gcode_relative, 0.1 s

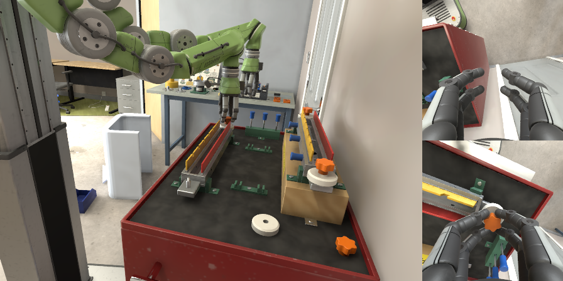R 506 200 1037, 1 0 -100, -17 99 0, 8, tips 19 -12 145, 18 12 146, -18 12 145, -18 -12 145. L 599 420 1088, 0 -1 -100, 40 92 -1, 30, tips 19 23 146, 18 -23 146, -18 -23 146, -18 23 147. Base. Camera 463 -734 1315, -1 93 -37, 100 3 5

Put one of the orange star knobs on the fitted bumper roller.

T1 G91 G1 X0.0 Y0.0 Z0.0 A0.0 B0.0 C0.0 S22.8
T1 M100 (thumb) 0.0 -5.2 0.5
T1 M100 (index) 0.0 5.9 0.4
T1 M100 (middle) 0.0 5.4 0.5
T1 M100 (ring) 0.0 -5.4 0.4
T2 G91 G1 X0.0 Y0.0 Z0.0 A0.0 B0.0 C0.0 S29.5
